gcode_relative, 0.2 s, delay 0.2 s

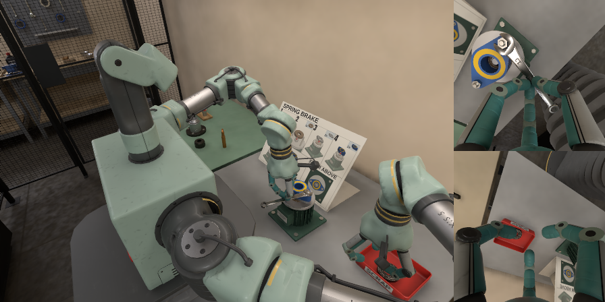R 388 -299 199, 0 0 -100, 3 100 0, 44, tips 0 -30 132, 26 15 133, -26 15 133. L 383 -10 177, 5 -12 -99, -35 -93 9, 1, tips 0 13 146, 4 -5 145, -6 -3 146. Base. Camera -18 -445 758, 36 74 -57, 86 -50 -10

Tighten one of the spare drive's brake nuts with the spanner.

T2 G91 G1 X3.5 Y4.1 Z-0.1 A0.0 B0.1 C-4.0 S25.0
